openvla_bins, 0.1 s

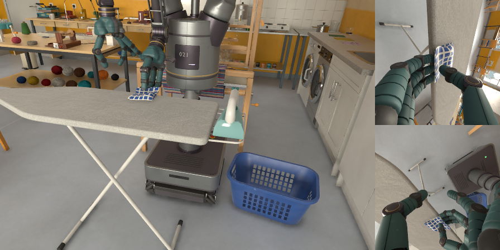R -411 -346 1394, -2 89 45, 71 -30 63, 60, tips 0 -46 232, 37 164 207, 0 43 235, -37 164 207. L -214 -192 1301, -18 94 -30, -14 -33 -93, 12, tips 0 19 230, 37 -20 234, 0 -22 234, -37 -21 234. Camera 1340, 3 -89 -46

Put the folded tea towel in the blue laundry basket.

128 128 128 128 128 128 76 128 128 128 128 128 128 128 128 128 128 128 128 128 128 129 128 128 128 16 128 128 128 128 128 128 128 128 128 128 128 128
